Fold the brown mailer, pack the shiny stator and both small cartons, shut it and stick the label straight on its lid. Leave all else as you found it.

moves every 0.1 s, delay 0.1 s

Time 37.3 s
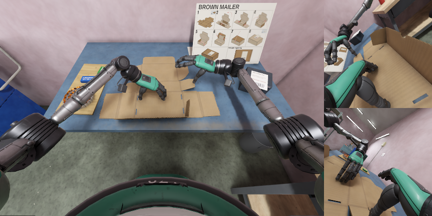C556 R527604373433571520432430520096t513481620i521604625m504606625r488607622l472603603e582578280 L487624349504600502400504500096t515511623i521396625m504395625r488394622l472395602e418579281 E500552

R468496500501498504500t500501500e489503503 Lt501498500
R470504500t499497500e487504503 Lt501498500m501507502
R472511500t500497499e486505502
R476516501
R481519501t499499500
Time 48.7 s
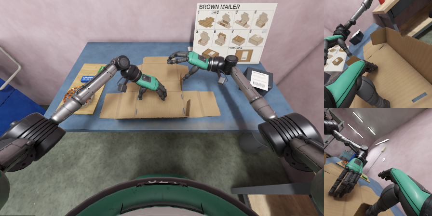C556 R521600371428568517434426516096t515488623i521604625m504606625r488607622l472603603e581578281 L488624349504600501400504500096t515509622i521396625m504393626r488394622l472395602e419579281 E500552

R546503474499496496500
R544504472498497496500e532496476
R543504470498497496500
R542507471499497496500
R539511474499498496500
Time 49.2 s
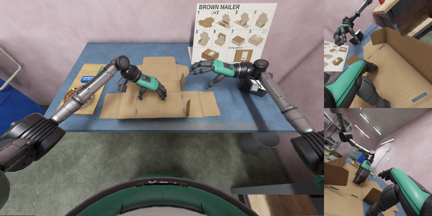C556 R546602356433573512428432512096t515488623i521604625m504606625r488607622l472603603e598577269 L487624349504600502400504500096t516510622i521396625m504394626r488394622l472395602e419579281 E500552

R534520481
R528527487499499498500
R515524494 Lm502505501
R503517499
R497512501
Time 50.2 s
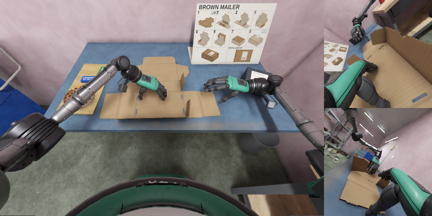C556 R561615346437577510424436511096t515489623i521604625m504606625r488607622l472603603e602578262 L487624349503600502400503500096t516510622i521396625m504394625r488394622l472395602e419579281 E500552

Lm501505503
Rt500498499
hold
hold
R496502502t500497499
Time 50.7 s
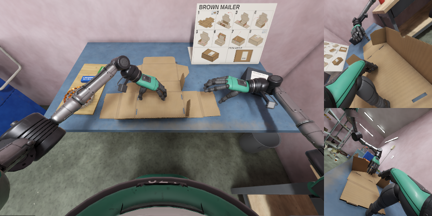C556 R561615346437577510424436511096t515489623i521604625m504606625r488607622l472603603e602578262 L487624349503600502400503500096t515510622i521396625m504393625r488394622l472395602e419579281 E500552

R492502502
R490503502t499499500
R491503502
R492504501t500503501
R492504501t500503501
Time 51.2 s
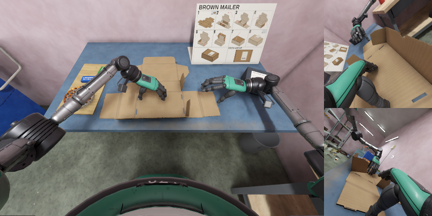C556 R558615347437577510424437511096t515485622i521604625m504606625r488607622l472603603e601579262 L487624349503600502400503500096t515510622i521396625m504394625r488394622l472395602e419579281 E500552

R492504501t501503501
R492504501t501503501
R493503501t501504501
R495500501
R497497501t502504502e502498500
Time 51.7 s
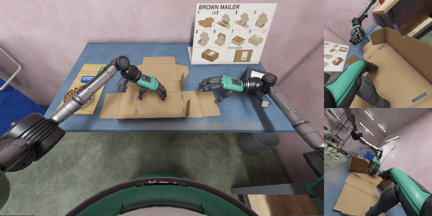C556 R555615347438578510423437511096t514486622i521604625m504606625r488607622l472603603e601579262 L487624349503600502400504500096t515510622i521396625m504394625r488394622l472395602e419579281 E500552

R498495501t502506502e503498500
R498495501
Rt502508503
Rt503508503
Rt503509503
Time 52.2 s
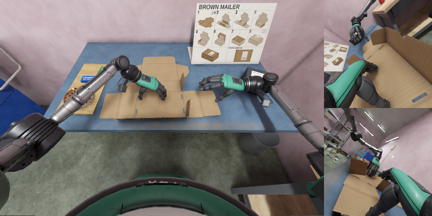C556 R555613346437577510424436511096t514485622i521604625m504606625r488607622l472603603e602578261 L487624349504600502400504500096t516510622i521396625m504394625r488394622l472395602e419579281 E500552

hold
R498500501t504509503
R497497501t504510503
R495494501 Lm501504501
R493492501t504511504
R492490501
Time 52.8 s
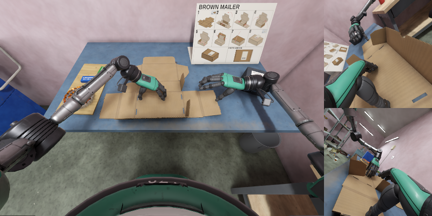C556 R554611346437577510423437511096t514484622i521604625m504606625r488607622l472603603e602578261 L487624349503600501400503500096t516510622i521396625m504394625r488394622l472395602e419579281 E500552

R491488501499500502500t504513504 Lm501504502
R490488501t505514505
R488488500500500504500t505516505
R487488500500500505500t505517505
R485489500500500506500t505518506
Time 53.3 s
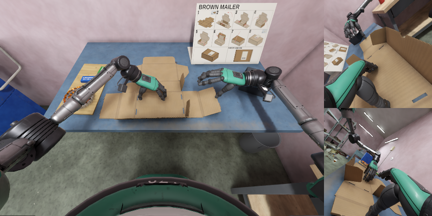C556 R551604346436576510425435511096t514482621i521604625m504606625r488607622l472603603e603577260 L487624349503600501400503500096t516510622i521396625m504394625r488394622l472395602e419579281 E500552

R482491500500500507500t505520506 Lm501504503
R478494500500500507500t505521506
R475497500500500508500t506523507 Lm501503503
R473502499500500509500t506525507
R472508499500500509500t506525507e489512498 Lt502498500m502503502
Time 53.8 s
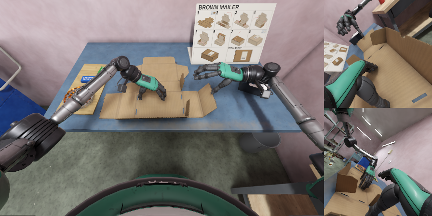C556 R545597346432573511428431510096t515483621i521604625m504606625r488607622l472603603e603578260 L487624349504600502400504500096t515510622i521396625m504394625r488394622l472395602e419579281 E500552

R474514500
R480509502500500506500t501495499
R486505501t496485497
R490504501t495482496
R495503501t496486496
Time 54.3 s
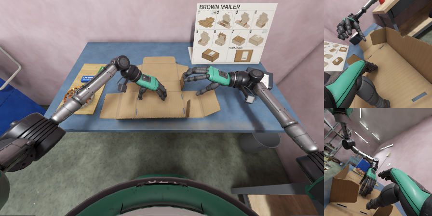C556 R533600345426567511434426510092t518499626i521604625m504606625r488607622l472603603e598583260 L487624349503600502400503500096t516509622i521396625m504393626r488394622l472395602e419579281 E500552

R499498502t498493498 Lm501505502
R503482502500500498500t499497499
R508468502499500496500
R523473503499500495500
R537489503499500496500e517484499
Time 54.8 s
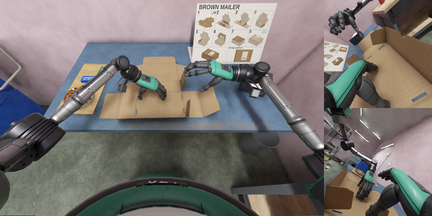C556 R535592345429570511431428510096t515488623i521604625m504606625r488607622l472603603e601580260 L487624349504600502400504500096t516509622i521396625m504393625r488394622l472395602e419579281 E500552

R543508503499500496500 Lm501505501
R542524503499500495500
R531536503499500495500 Lt502499500
R516543502499500496500 Lm501505502
R496542501
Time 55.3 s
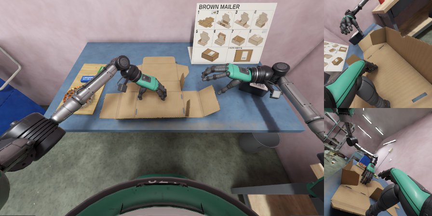C556 R555601346435575510426434511096t515488623i521604625m504606625r488607622l472603603e605576260 L487624349503600502400503500096t516510622i521396625m504393625r488394622l472395602e419579281 E500552

R482535500
R484521500
R494507501500500499500
Lm501506503
hold
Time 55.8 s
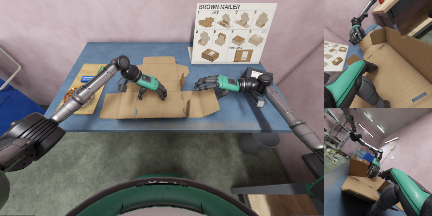C556 R550613346436576510425435511096t515488623i521604625m504606625r488607622l472603603e600580261 L487624349503600501400503500096t516510622i521396625m504393625r488394622l472395602e419579281 E500552

hold
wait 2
R498501501500499500500
R485500500500492502500
R473500500500486503500
R472501501500490502500e486500518
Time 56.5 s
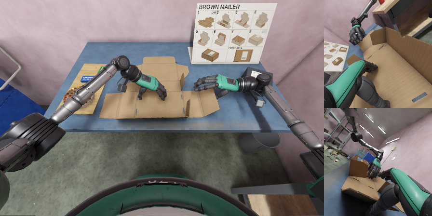C556 R549613346436576509424435510096t515488623i521604625m504606625r488607622l472603603e599580263 L487624349504600502400504500096t516510622i521396625m504393625r488394622l472395602e419579281 E500552

R478500501499496501500
R487494500
R493489500
R494486501t501506502
R492484501t502507503 Lt502498501
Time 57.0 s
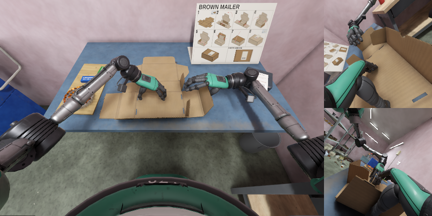C556 R538611345433575500425433500096t514483621i521604625m504606625r488607622l472603603e595580267 L487624349504600502400504500096t516510622i521396625m504394625r488394622l472395602e419579281 E500552

R491483501500501505500t502509503
R491482501500501509500t502510504
R490483501500500511500t502512504 Lm500505502
R487484501500500511500t502513505
R484487500499500512500t501513504
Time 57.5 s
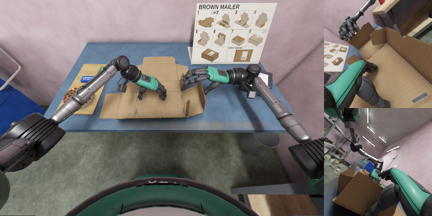C556 R534601345427568501432427500096t515483621i521604625m504606625r488607622l472603603e595581266 L487624349504600502400504500096t516510622i521396625m504394625r488394622l472395602e419579281 E500552

R483491500499500512500t501512504
R487500500499500509500
R490507501
R489503501500500503500t500501500
R485497501t500499500e497502501 Lm501505502
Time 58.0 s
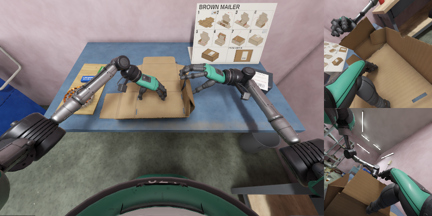C556 R528596345418557501443418501096t516495625i521604625m504606625r488607622l472603603e591584266 L488624349504600501400504500096t516510622i521396625m504394625r488394622l472395602e419579281 E500552

R482496501t500497499e497501501
R484498501t500497499e496502501
R499501501t500498499
R515504502t500499500
R523508502t500499500 Lt503499500m501505502
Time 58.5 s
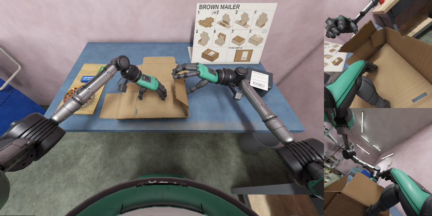C556 R522595344417556501444417500096t515490624i521604625m504606625r488607622l472603603e590585266 L488624349503600501400503500096t516510622i521396625m504394625r488394622l472395602e419579281 E500552

R521506502t500499500
R512485502500500498500
R503462503500500494500e517486502
R495457502500500487500
R491464502499500481500
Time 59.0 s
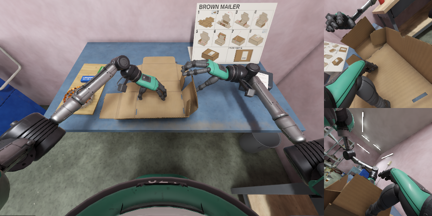C556 R530592345418558501442418500096t515488623i521604625m504606625r488607622l472603603e595582266 L487624349504600501400504500096t516510622i521396625m504394625r488394622l472395602e419579281 E500552

R488472502499500477500t499500500
R487478503500499475500
R488488503500498475500
R490498503500498475500
R490504502500498474500
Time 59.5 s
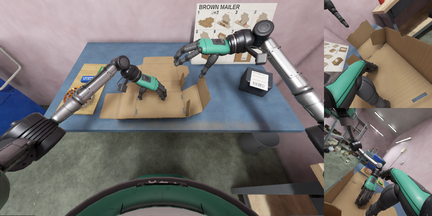C556 R525576345452588500412452500096t515488623i521604625m504606625r488607622l472603603e600568275 L487624349503600502400503500096t516510622i521396625m504394625r488394622l472395602e419579281 E500552

R490505502501498476500
R494503502501499485500
hold
hold
Lm501505502
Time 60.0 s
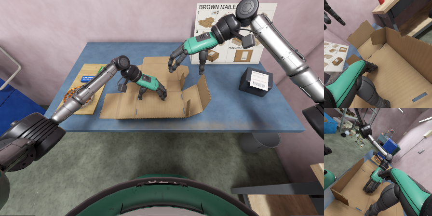C556 R523578345483599500401483497096t515488623i521604625m504606625r488607622l472603603e597561283 L488624349503600501400503500096t516510622i521396625m504393625r488394622l472395602e419579281 E500552

hold
hold
hold
L499492496498499504500
L499469493498498503500
L496453490500497499500t499502501m500501500
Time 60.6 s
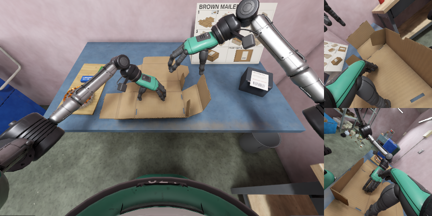C556 R523578345483598500402483497096t515488623i521604625m504606625r488607622l472603603e597561283 L487623347502600500400502500096t518509622i521396625m504396626r488394622l472395602e418578280 E500552

R497501499500500499500 L490454483500497496500t497503501m499497499
R483514498500500492500 L481461474500497493500m499496498
R468529499501500486500e480499515 L475468467500497490500t498501500
R465540500501500488500e478504513 L472475463499497488500
R471545500500500493500e481511506 L473481461499498487500m500499500
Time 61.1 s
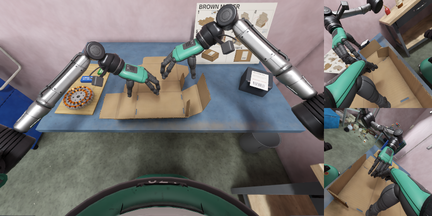C556 R516585345493600500400493497096t515488623i521604625m504606625r488607622l472603603e592561286 L480601336512599502401512494096t516512623i521396625m504395625r488394622l472395602e404577272 E500552

R480551499500500497500e485516499 L479492458500499487500
R489554498 L485505456500500487500
R495555499 L490518454500501487500
R498554499t501500500 L494525456500502488500
R499540499 L497518472
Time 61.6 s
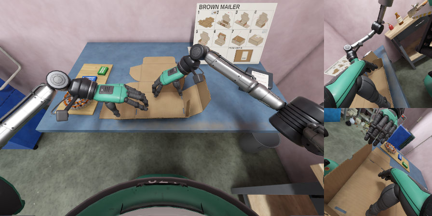C556 R506615345500600499400500498096t515488623i521604625m504606625r488607622l472603603e584569286 L471601311537593503407537494096t515512623i521396625m504393625r488394622l472395602e387575244 E500552

R501525500501500500500 L499507491499501498500
R501517501
R501516500
R501516499
Rt499500500 L499501501
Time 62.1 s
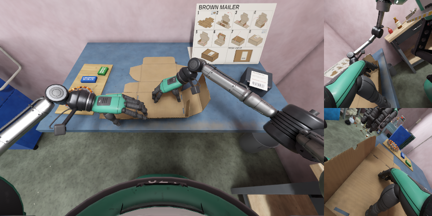C556 R506624346497600501400497497096t515487623i521604625m505606624r488607622l472603603e582574284 L470604307540591503409540495096t515512623i521396625m504393625r488394622l472395602e386575238 E500552

Rm498501502
hold
Rm498503502
Rt500502501m497503503
L499501503
Rt500502501m497504503 L499502504
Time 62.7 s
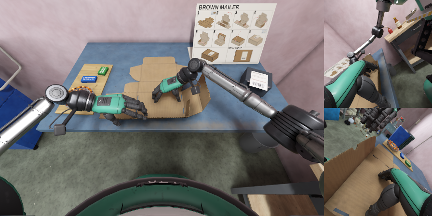C556 R506624346496600502400496497096t515487623i521604625m505605625r488607622l472603603e582574284 L470604307540591502409540495096t515512623i521396625m504393625r488394622l472395602e386575238 E500552

Rm497504502
hold
Rm496504501
Rt500502501m496505501
Rm496505500 L498503504500503498500
L497509507500510495500
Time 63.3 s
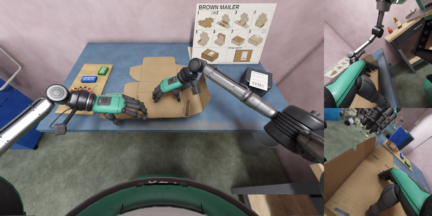C556 R506624346495600502400495497096t515487623i521604625m505605626r488607622l472603603e582574284 L470604307540591502409540495096t515512623i521396625m504393625r488394622l472395602e386575238 E500552

L497511508499515492500
Rm496505500 L497510507499517492500
Rm496506500 L499506511499514494500
L502501520499507497500
L504498531
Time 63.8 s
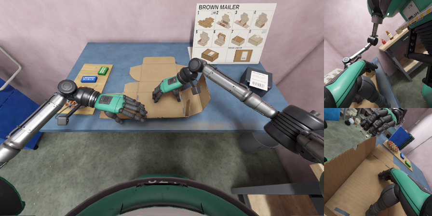C556 R506624346496600501400496497096t515488623i521604625m504605625r488607622l472603603e582574284 L470608309549587492415550514096t515512623i521396625m504393625r488394622l472395602e393581246 E500552

L504497539
Rm496506501 L509498541
Rt501502501 L519500538
Rm496507501 L527501529t496499500
L530502515
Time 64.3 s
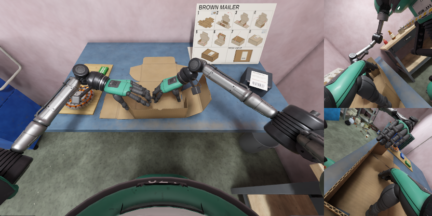C556 R506624346496600501400496497096t515488623i521604625m504605625r488607622l472603603e583574284 L475606328551585489416552517096t518513623i521396625m504393625r488394622l472395602e404584263 E500552

Rm496507500 L529503502t496498500e510503507
Rm496507500 L526504494
R500515500m496507500 L522505490t498498501
Rm496507500 L519506488t499498501
Rt501501500 L515506486t500498501
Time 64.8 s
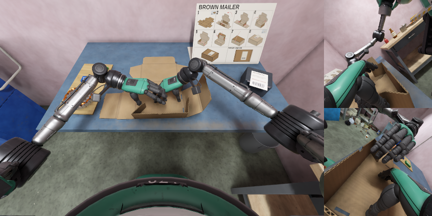C556 R506624346496600501400496497096t515488623i521604625m504606625r488607622l472603603e582574284 L490608328550586490416551517096t513513622i521396625m504393625r488394622l472395602e410586267 E500552

L511507485t501498501
L507506488t502498501
L503503494
L496498504t503499500
Rm497503501 L487489515
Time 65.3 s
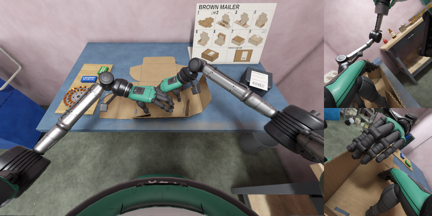C556 R506624346496600501400496497096t515487623i521604625m503609625r488607622l472603603e582574284 L496610321550586490416551517096t513512623i521396625m504393625r488394622l472395602e410588262 E500552

Rt501502501 L478482518
Rt501503501m498502501 L471481513
Rm498501501 L471484506t501500500
Rt501504501 L477488500t500501500
Rm498500501 L482488499500498500500
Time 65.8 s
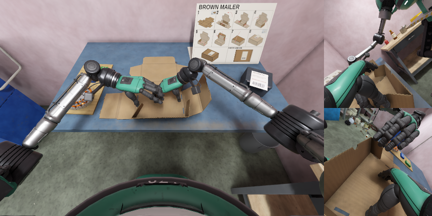C556 R506624346496600501400496497096t515487623i521604625m503609625r488607622l472603603e582574284 L484602326551586490416551517096t516511623i521396625m504393625r488394622l472395602e406584264 E500552

Rt501505501 L483485502499494499500
Rm498499501 L482486512499489498500
Rt501506501m499499501 L481494527500484498500
Rm499498501 L480502538500481498500
Rt500504501m499497502 L480508545500480497500
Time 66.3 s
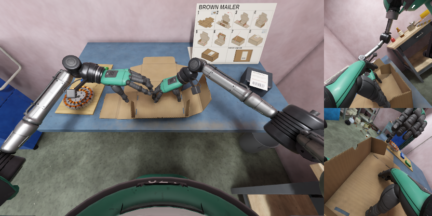C556 R506624346497600502400497497096t515488623i521604625m503609625r488607622l472603603e582574284 L475595330553585498415553503096t515512623i521396625m504393625r488394622l472395602e400582260 E500552

Rm499496502 L479511548500482496500e505501506
L476514548501486496500e508500512
Rm499495502 L475517546501490496500e513500517
L475521544501493495500e517498523
Rm499494503 L478525542502495495500
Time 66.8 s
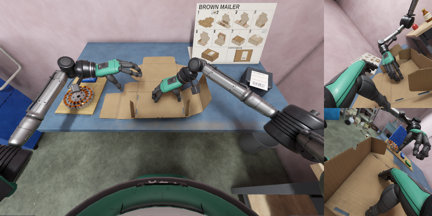C556 R506624346497600502400497497096t516487622i521604625m504609624r488607622l472603603e582574284 L463600355558580515422559480096t515512623i521396625m504393625r488394622l472395602e404582265 E500552

L484530540502497497500
Rm499494503 L491530530501498499500
Rt499505501m499493503 L498522515
L502515505
L502511502
